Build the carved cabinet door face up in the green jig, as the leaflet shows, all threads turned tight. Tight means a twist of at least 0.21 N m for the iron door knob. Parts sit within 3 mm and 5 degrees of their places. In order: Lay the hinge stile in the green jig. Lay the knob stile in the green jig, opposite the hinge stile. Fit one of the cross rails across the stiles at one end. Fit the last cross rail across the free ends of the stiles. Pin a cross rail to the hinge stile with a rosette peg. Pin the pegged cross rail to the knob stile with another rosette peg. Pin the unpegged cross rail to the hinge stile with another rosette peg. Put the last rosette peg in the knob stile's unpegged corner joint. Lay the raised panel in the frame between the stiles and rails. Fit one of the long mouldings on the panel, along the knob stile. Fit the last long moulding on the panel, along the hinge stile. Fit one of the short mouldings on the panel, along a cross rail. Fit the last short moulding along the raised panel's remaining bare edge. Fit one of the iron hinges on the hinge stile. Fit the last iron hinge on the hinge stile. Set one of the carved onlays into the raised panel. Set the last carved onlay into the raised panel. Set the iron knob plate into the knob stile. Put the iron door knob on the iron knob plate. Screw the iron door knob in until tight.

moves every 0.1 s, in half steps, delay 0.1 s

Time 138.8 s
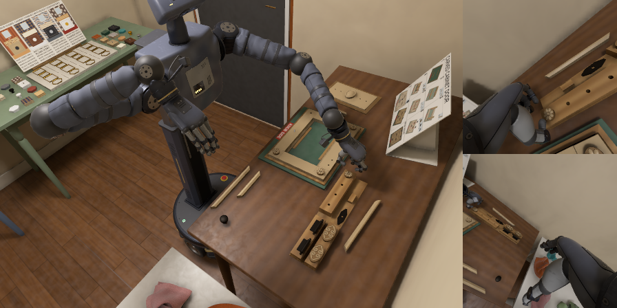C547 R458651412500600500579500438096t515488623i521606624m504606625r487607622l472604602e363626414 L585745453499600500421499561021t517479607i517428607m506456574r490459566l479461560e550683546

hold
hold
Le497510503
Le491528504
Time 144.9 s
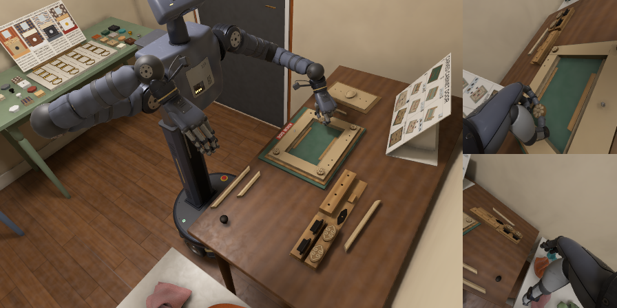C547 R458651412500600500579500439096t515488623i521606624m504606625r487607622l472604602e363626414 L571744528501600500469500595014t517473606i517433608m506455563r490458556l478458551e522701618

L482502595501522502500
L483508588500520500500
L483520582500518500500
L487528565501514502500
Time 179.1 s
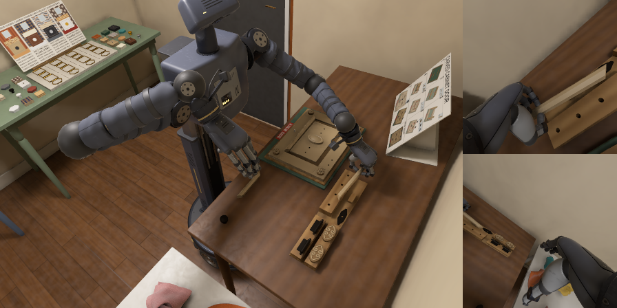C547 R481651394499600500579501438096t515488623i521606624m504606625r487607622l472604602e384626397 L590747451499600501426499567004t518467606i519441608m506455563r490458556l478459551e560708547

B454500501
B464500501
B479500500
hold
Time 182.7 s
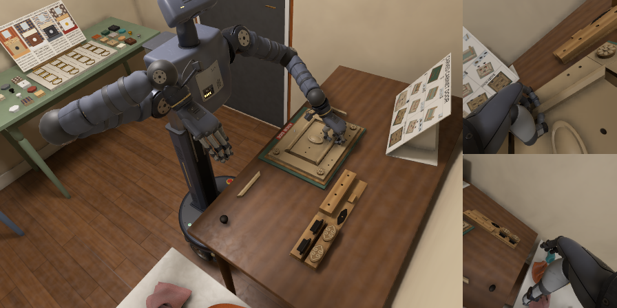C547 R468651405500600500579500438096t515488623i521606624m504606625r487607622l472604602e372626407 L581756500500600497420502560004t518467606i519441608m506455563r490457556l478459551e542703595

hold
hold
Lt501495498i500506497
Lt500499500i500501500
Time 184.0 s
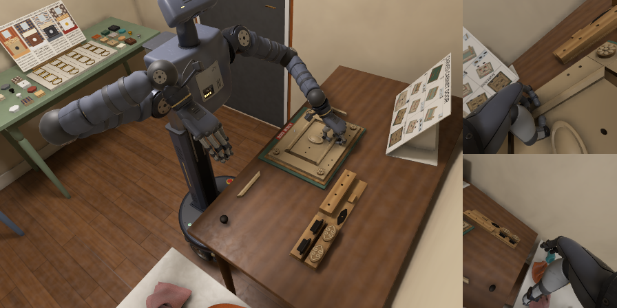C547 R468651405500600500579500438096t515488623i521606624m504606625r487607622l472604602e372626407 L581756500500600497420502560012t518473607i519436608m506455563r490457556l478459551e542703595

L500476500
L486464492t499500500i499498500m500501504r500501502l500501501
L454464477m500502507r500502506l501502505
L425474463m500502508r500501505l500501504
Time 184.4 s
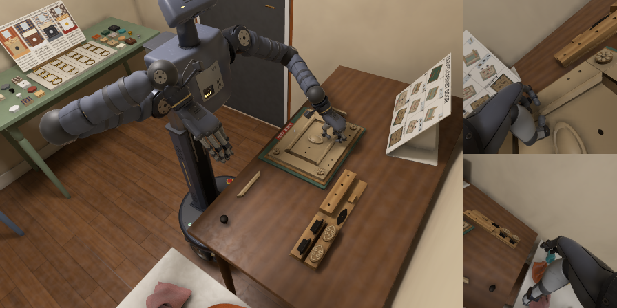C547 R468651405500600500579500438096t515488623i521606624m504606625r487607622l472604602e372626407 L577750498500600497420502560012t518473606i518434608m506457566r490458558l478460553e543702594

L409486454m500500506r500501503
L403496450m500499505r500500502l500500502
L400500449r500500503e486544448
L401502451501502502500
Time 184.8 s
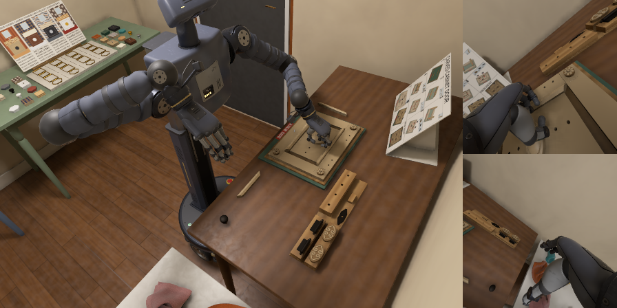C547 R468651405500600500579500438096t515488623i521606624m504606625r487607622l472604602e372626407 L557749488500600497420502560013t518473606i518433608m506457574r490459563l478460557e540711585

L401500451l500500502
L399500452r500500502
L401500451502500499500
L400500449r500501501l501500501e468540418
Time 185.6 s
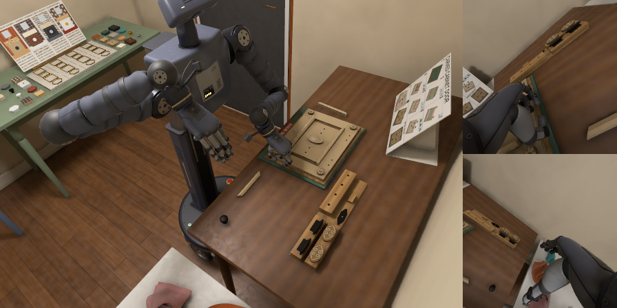C547 R468651405499600500579500438096t515488623i521606624m504606625r487607622l472604602e372626407 L515749467500600498421501561013t518473606i518433608m506456574r490460566l479460559e525728554

L401500451e447516420
L404502452
L411508455502502499500
L426514465
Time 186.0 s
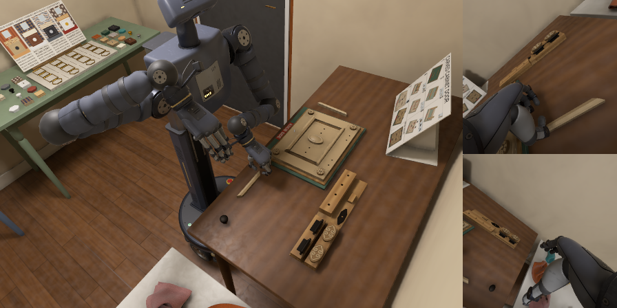C547 R468651405500600500579500438096t515488623i521606624m504606625r487607622l472604602e372626407 L494749457500600500421500561013t518473606i518433608m506456574r490460566l479460559e512731538

L453520478
L479520489
L495512498
hold
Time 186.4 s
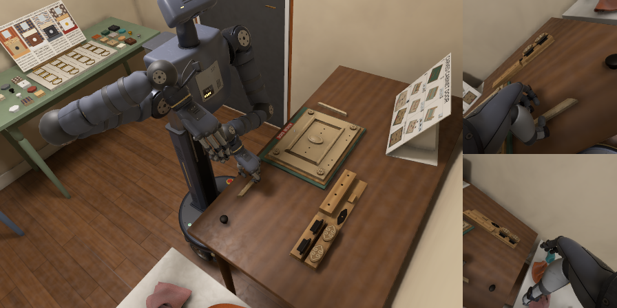C547 R468651405500600500579500438096t515488623i521606624m504606625r487607622l472604602e372626407 L488753454500600500421500561013t518473606i518433608m506456574r490460566l479460559e507732535

hold
hold
L500508500
L500520500
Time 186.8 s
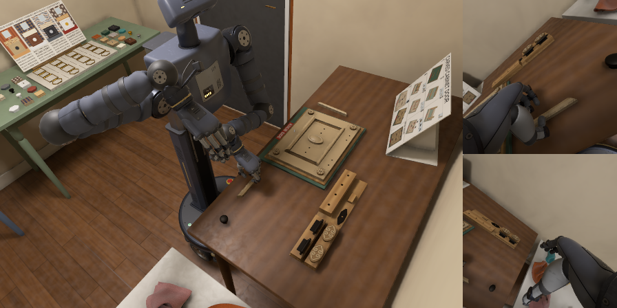C547 R468651405500600500579500438096t515488623i521606624m504606625r487607622l472604602e372626407 L488754454500600500421500561013t518473606i518433608m506456574r490460566l479460559e507732535

L500536500e504502509
L501544502
L503538501
L501528502
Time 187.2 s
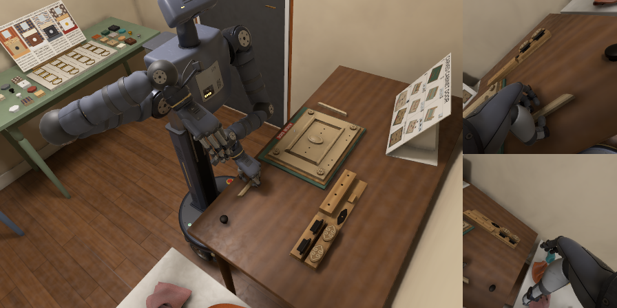C547 R468651405500600500579500438096t515488623i521606624m504606625r487607622l472604602e372626407 L488761454500600500421500561013t518473606i518433608m506456574r490460566l479460559e508733538

L500514500
L500506500
L500500500
Lt500496500i500505499
Lt500495500
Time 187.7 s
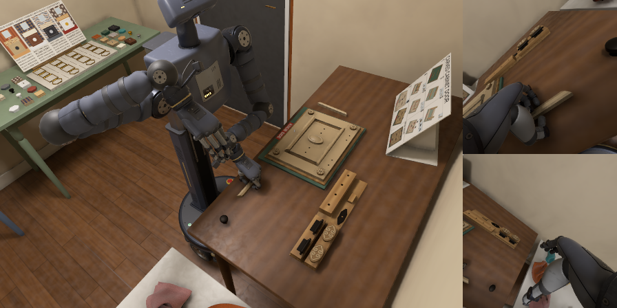C547 R468651405500600500579500438096t515488623i521606624m504606625r487607622l472604602e372626407 L488763454500600500421500561013t518473606i518433608m506456574r490460566l479460559e507733538

Li500505500
Li500505500
Li501505500
L500500500501500502500t500498500i500501500
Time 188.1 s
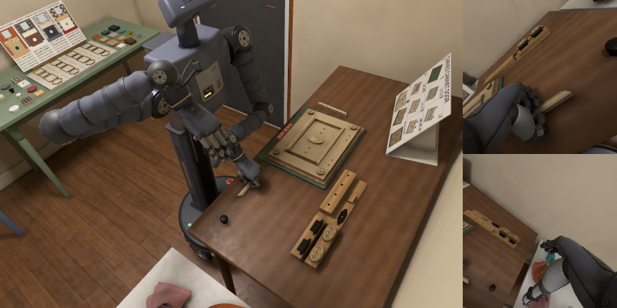C547 R468651405500600500579500438096t515488623i521606624m504606625r487607622l472604602e372626407 L488763454500600500421500561005t518468606i518439608m506456574r490460566l479460559e507733538

Lt500500499i500502499r500500499
Lt501496497i501505497m500500497r500500497l500500498
Lt501494496i502508495
Lm500500497r500500497l501500497
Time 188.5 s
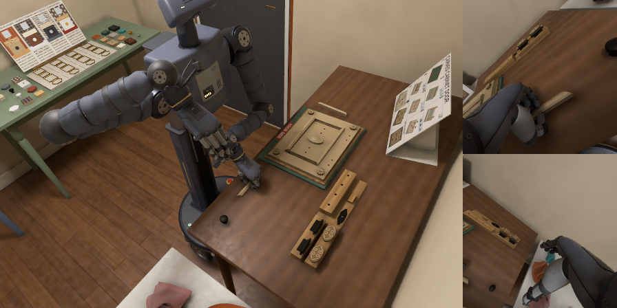C547 R468651405500600500579500438096t515488623i521606624m504606625r487607622l472604602e372626407 L488763454499600500421499561004t518468606i518441608m506456572r490460564l479460558e507733538

Lt500492497i501509496m500500497r500500497
Lm500500497l501500498
Lm500500497r500500497l500500498
Lm500500497l500500498
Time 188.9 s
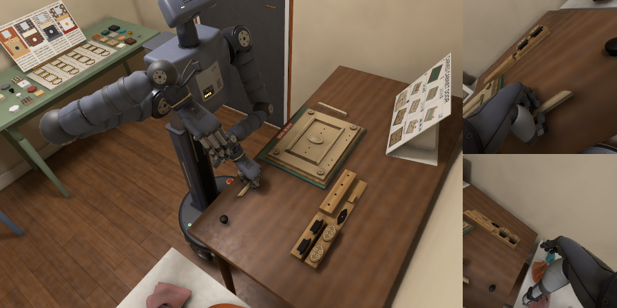C547 R468651405500600500579500438096t515488623i521606624m504606625r487607622l472604602e372626407 L488763454499600500421499561004t518467606i518441608m506456569r491460561l479460555e507733538

L500494500m500500497r500500497l500500498
L501484502
L503470501i502509495m500500497r499499498l500499498
L507456506500504500500
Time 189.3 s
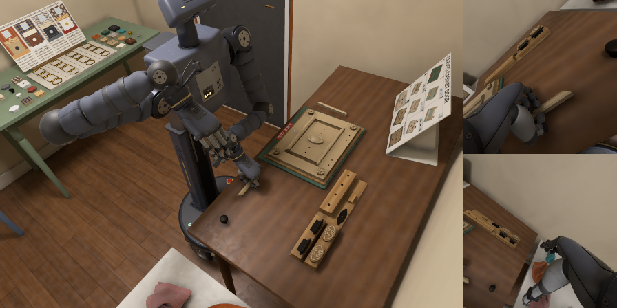C547 R468651405500600500579500438096t515488623i521606624m504606625r487607622l472604602e372626407 L488761454499600501421499561003t518467606i518441608m507456565r491460558l479460553e508733538

L524440518500512500500
L546434536500522500500m500499499r500499499l500499499e562484525
L565452552500530500500e583478558
L576476562500536500500e588472588
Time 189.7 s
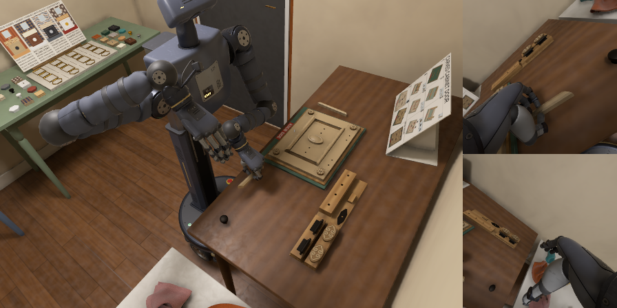C547 R468651404500600500579500438096t515488623i521606624m504606625r487607622l472604602e372626407 L494749459500600500429500570004t518467606i519441608m507456563r490459557l478459552e519730543

L579492565500538500500r500499499e586464608
L581498565500538500500e582452616
L581500563500538500500e575438621
L579500564500540500500e567426620
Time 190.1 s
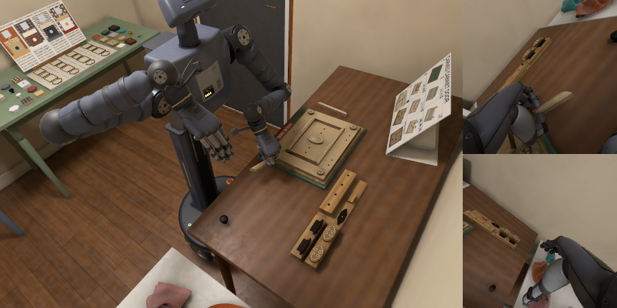C547 R468651405500600500579500438096t515488623i521606624m504606625r487607622l472604602e372626407 L512747473500600500451500587004t518467606i519441608m507455563r490458556l478458551e536720567

L579500564501540502500
L577502564501538502500
L572500558498534501500
L566500553498530501500
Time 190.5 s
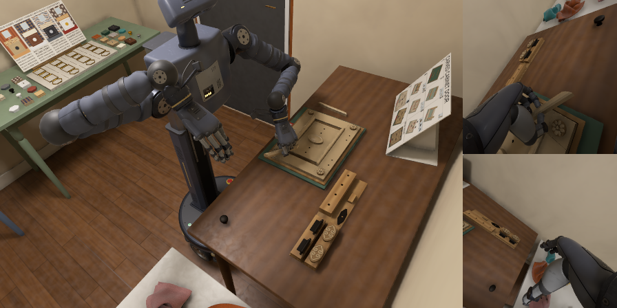C547 R468651405500600500579500438096t515488623i521606624m504606625r487607622l472604602e372626407 L528748487500600501477499597004t518467606i519441608m507455563r490458556l478458551e546702589

L560500548501528502500
L553500542501526502500
L547500537500524500500
L545500538500522500500
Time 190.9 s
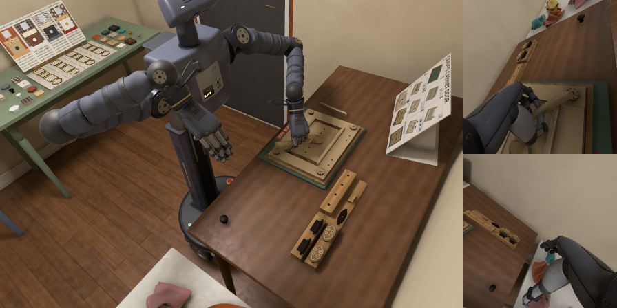C547 R468651405500600500579500438096t515488623i521606624m504606625r487607622l472604602e372626407 L540747496500600500497500600004t518467606i519441608m507455563r490458556l478458551e548689600

L544500534500520500500
L541500533500520500500
L538500532500520500500
L538500532500518500500
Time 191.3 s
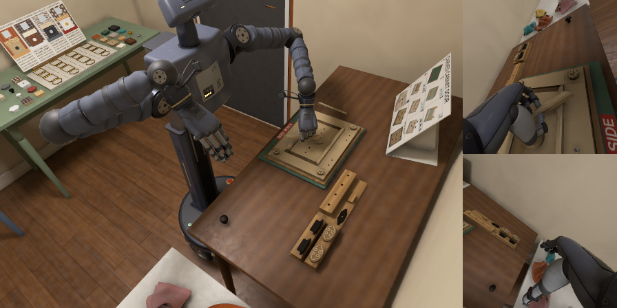C547 R468651405500600500579500438096t515488623i521606624m504606625r487607622l472604602e372626407 L549747504500600500513500599004t518467606i519441608m507455563r490458556l478458551e548682605

L538500530500518500500
L540500531500520500500
L541500533501520502500
L544500534501522502500
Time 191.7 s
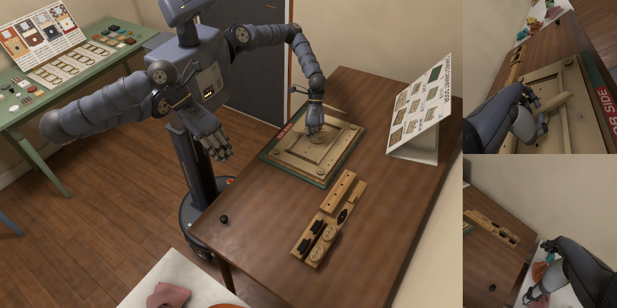C547 R468651405500600500579500438096t515488623i521606624m504606625r487607622l472604602e372626407 L558747510500600500526500597004t518467606i519441608m507455563r490458556l478458551e548679607

L545500538500524500500
L548500539500524500500
L551500542500526500500
L556500545500528500500
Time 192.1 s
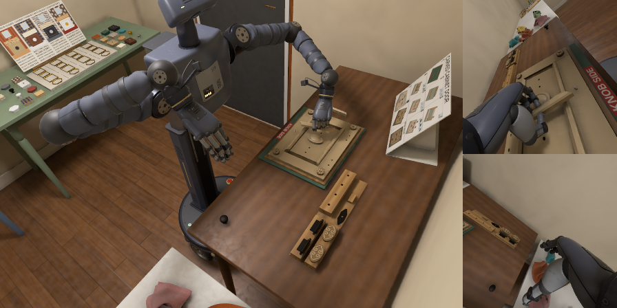C547 R468651405500600500579500438096t515488623i521606624m504606625r487607622l472604602e372626407 L568747518499600500542500591004t518467606i519441608m507455563r490458556l478458551e548678606

L560504548500528500500
L556512545500528500500e512506480
L540520531502520499500
L522522517502510499500
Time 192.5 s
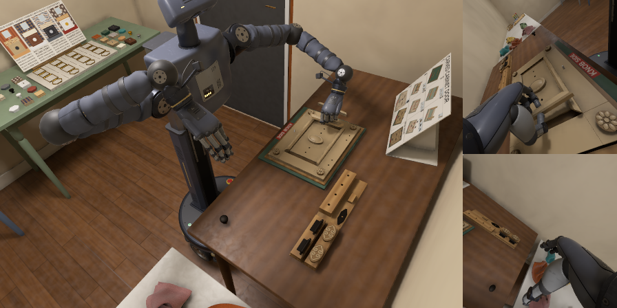C547 R468651405500600500579500438096t515488623i521606624m504606625r487607622l472604602e372626407 L580749528499600500559501580004t518467606i519441608m507455563r490458556l478458551e550680603

L507514506
L501504504
hold
L500500500
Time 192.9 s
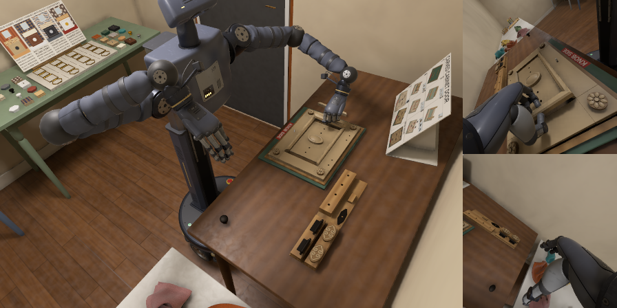C547 R468651405500600500579500438096t515488623i521606624m504606625r487607622l472604602e372626407 L581752529499600500561500579004t518467606i519441608m507455563r490458556l478458551e550681602

L500500500499502498500
L502504499
L503506501498500501500
L503506501496498501500
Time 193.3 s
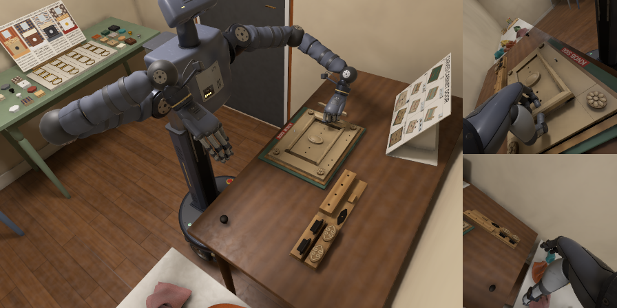C547 R468651405500600500579500438096t515488623i521606624m504606625r487607622l472604602e372626407 L582752529500600500562500578004t518467606i519441608m507455563r490458556l478458551e550681602

L503506503496498501500
L501508502
L498510501
L500510500
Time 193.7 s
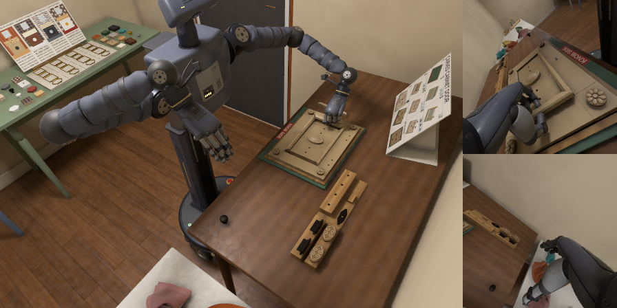C547 R468651405500600500579500438096t515488623i521606624m504606625r487607622l472604602e372626407 L582754529499600498561502579004t518467606i519441608m507455563r490458556l478458551e550682602

L500510500
L497506497
L496504495
L499504496
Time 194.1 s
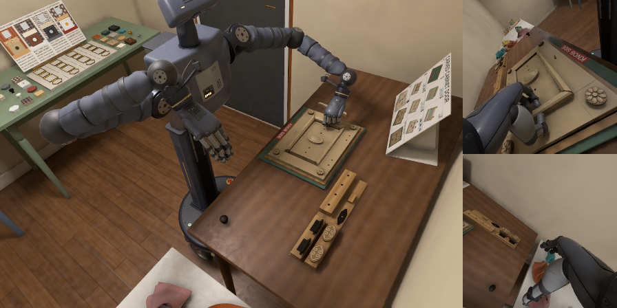C547 R468651405500600500579500438096t515488623i521606624m504606625r487607622l472604602e372626407 L582755529499600498561502579004t518467606i519441608m507455563r490458556l478458551e550683601

L500506500
hold
hold
hold
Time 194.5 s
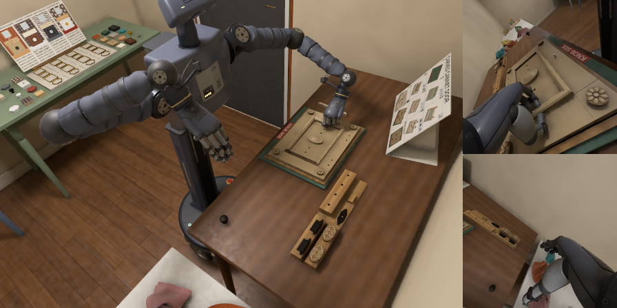C547 R468651405500600500579500438096t515488623i521606624m504606625r487607622l472604602e372626407 L582756529499600498561502579004t518467606i519441608m507455563r490458556l478458551e550683601

Lt501496498i501505497
Lt500500499i500501500
Lt500502500i500498500
Lt500504501i500497500
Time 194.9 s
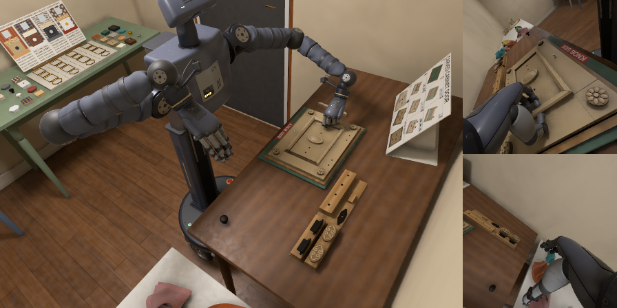C547 R468651405500600500579500438096t515488623i521606624m504606625r487607622l472604602e372626407 L582756529499600498561502579004t518467606i519440609m507455563r490458556l478458551e550683601

Lt500504501i500496500
Lt500503500
Lt499501500i499497500m500501503r500501502l500501501
Lm500501504r500501504
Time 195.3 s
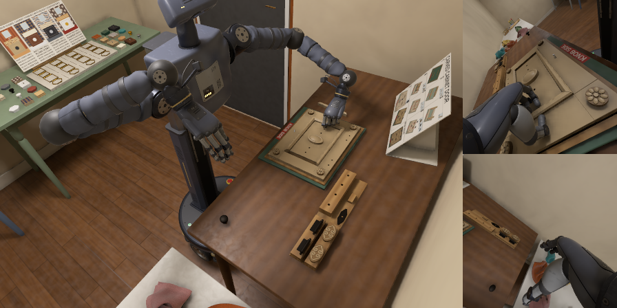C547 R468651405500600500579500438096t515488623i521606624m504606625r487607622l472604602e372626407 L582756529499600498561502579011t518472607i518436609m507455563r490458556l478458551e550683601

Li499499499m500501507l500502505
L500498500m500500506r500499505
L500490500m500500505r500501505
L500476500m500500503r500501504l500500503
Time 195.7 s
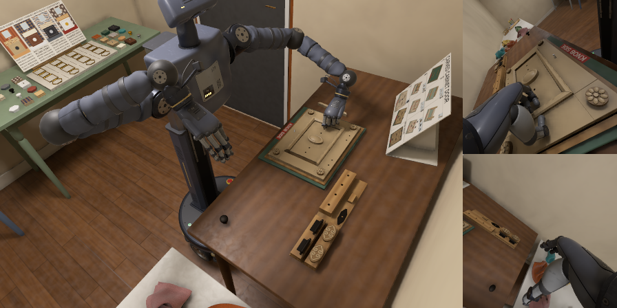C547 R468651405500600500579500438096t515488623i521606624m504606625r487607622l472604602e372626407 L582756529499600498561502579011t517472607i517435608m507457570r490459562l478461556e550683601

L505468513498502501500t500501500i500499500m500500503r500501503l501500502
L513464538498504501500
L524472566500504500500l501500502
L530486583500506500500r500500501
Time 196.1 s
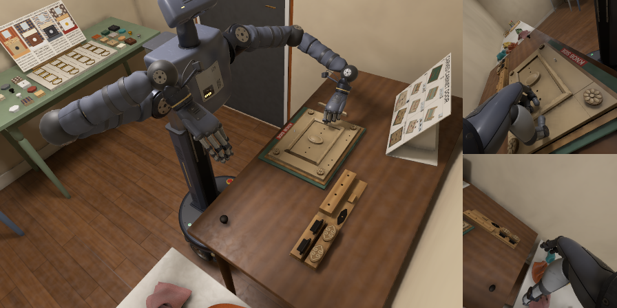C547 R468651405500600500579500438096t515488623i521606624m504606625r487607622l472604602e372626407 L584749534499600497563503578012t517472607i517434608m507457574r490460565l479461558e549679605

L533498590500506500500
L534502592502506499500
L531504584504506499500
L527510575504506499500
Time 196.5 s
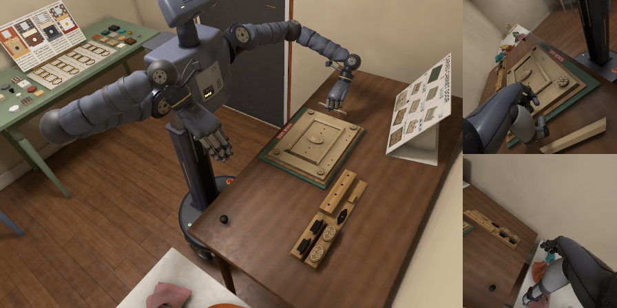C547 R468651405500600500579500438096t515488623i521606624m504606625r487607622l472604602e372626407 L591749553499600498566502575012t517473607i517434608m507457574r490460566l479461560e547676608

L520518557504504499500
L512522532
L505518513502502499500
hold
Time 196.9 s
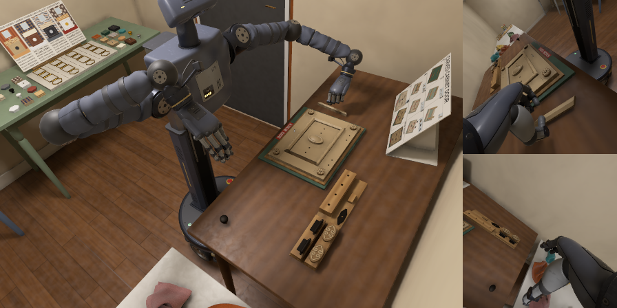C547 R468651405500600500579500438096t515488623i521606624m504606625r487607622l472604602e372626407 L595752563500600499568501574012t517473607i517434608m507457574r490460566l479461560e547678608

hold
hold
hold
L499510498
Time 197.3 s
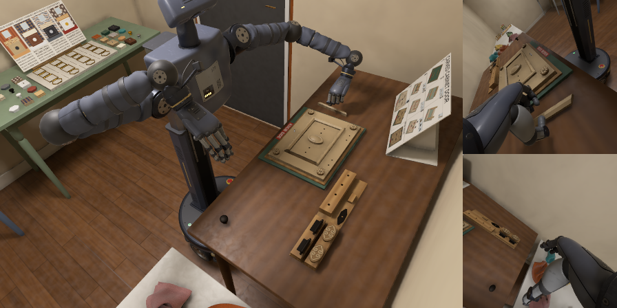C547 R468651405500600500579500438096t515488623i521606624m504606625r487607622l472604602e372626407 L595753564500600500568500573012t517473607i517434608m507457574r490460566l479461560e547678608

L499522498e502500495
L499536498e504512488
L501542502502498499500e503518486
L498540501
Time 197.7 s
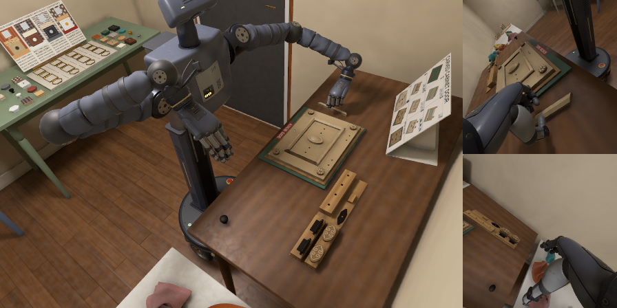C547 R468650405500600500579500438096t515488623i521606624m504606625r487607622l472604602e372626407 L595758563500600500568500573012t517473607i517434608m507457574r490460566l479461560e548680605

L500528500
L500514500
hold
hold
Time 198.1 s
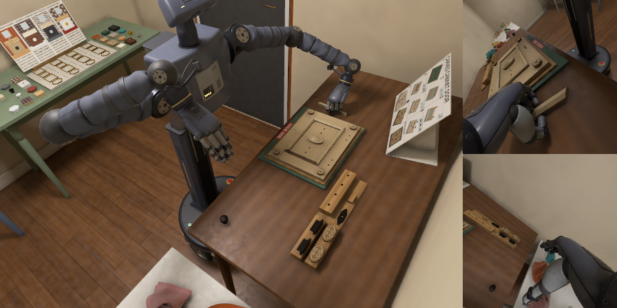C547 R468651405500600500579500438096t515488623i521606624m504606625r487607622l472604602e372626407 L595763563500600500568499574012t517473607i517434608m507457574r490460566l479461560e548682604

Lt500495500i500504500
Li500505500
hold
L500500500i500505500
Lt500499500i500505500
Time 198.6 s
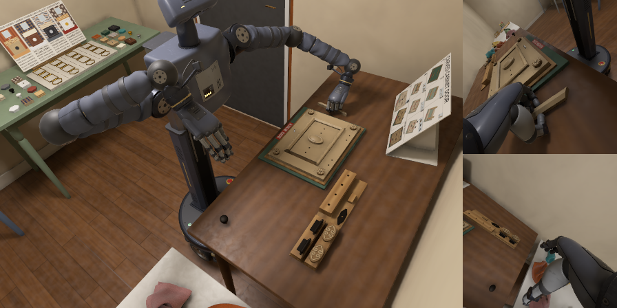C547 R468651405500600500579500438096t515488623i521606624m504606625r487607622l472604602e372626407 L595763563500600500567499574005t517468607i518438608m507457574r490460566l479461560e548682604

Lt500501500i500501500
Lt501499498i501502498r500500499l500500499
Lt501495496i501505496m500500497r500500497l500500497
Lt501493496i501507496
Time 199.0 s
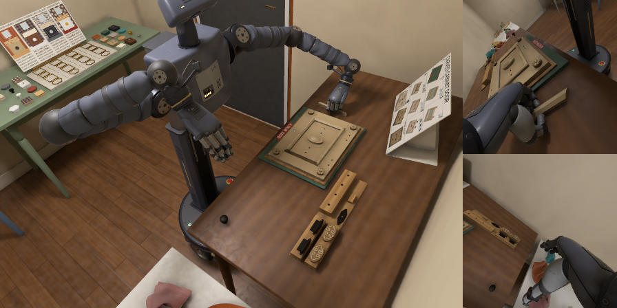C547 R468651405500600500579500438096t515488623i521606624m504606625r487607622l472604602e372626407 L595763563500600500567499574005t518468606i518440608m507457574r490460566l479461559e548682604

Lm500500497r500500497l501500497
Lt500493497i501509496m500500497r500500497l501499498
Lm500500497l501499498
Lt500493497i502509496m500500497r500500497l500500498
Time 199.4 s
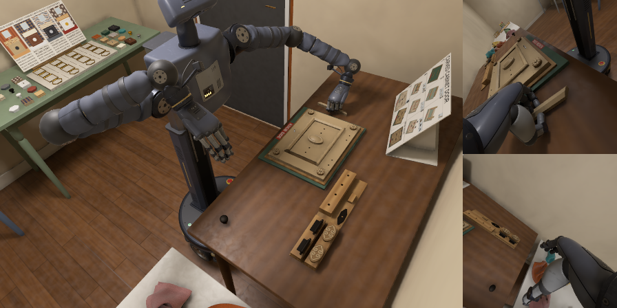C547 R468651405500600500579500438096t515488623i521606624m504606625r487607622l472604602e372626407 L595763563500600500567499574003t518467606i518440608m507456569r490460562l479460555e548682604

L500498500m500500497r500500497l500500498
L500494500
L500486500m500500497r500499498l500499498
L499474498
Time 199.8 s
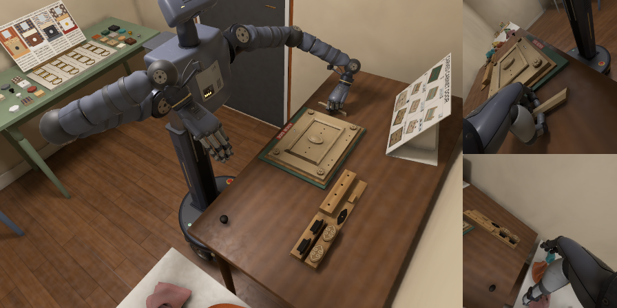C547 R468651405500600500579500438096t515488623i521606624m504606625r487607622l472604602e372626407 L595763563500600500567499574003t518467606i519441608m507456566r491460559l479460553e548681604

L495462493
L487446477m500499498r499499498l500499499
L475436458
L462448437
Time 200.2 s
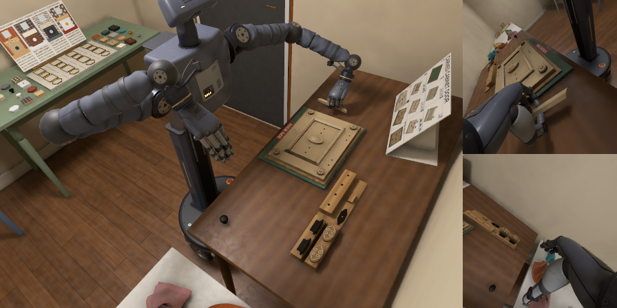C547 R468651405500600500579500438096t515488623i521606624m504606625r487607622l472604602e372626407 L593753560501600501567499574004t518467606i519441608m507456563r490459557l479459552e547676609

L451470420500498500500r500498499
L445488410
L445496410
L444500408498498501500
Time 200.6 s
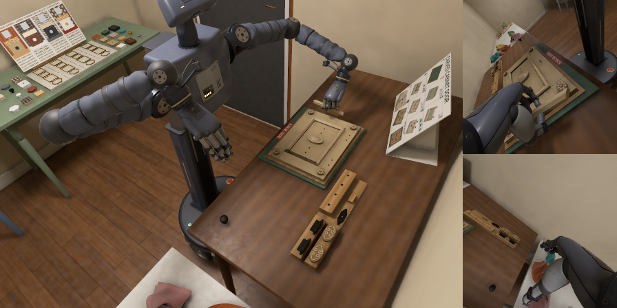C547 R468651405500600500579500438096t515488623i521606624m504606625r487607622l472604602e372626407 L582747543501600501567499574004t518467606i519441608m507455563r490457556l478458551e547676609

L444500408498496501500e513514478
L445500410
L445500410
L444500408500498500500
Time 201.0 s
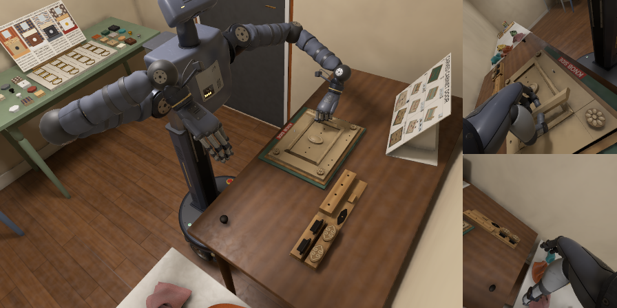C547 R468651405500600500579500438096t515488623i521606624m504606625r487607622l472604602e372626407 L570748524501600501566499576004t518467606i519441608m507455563r490457556l478458551e550680603

L444500408
L447500409
L445500410498498501500
L444500408e517526440
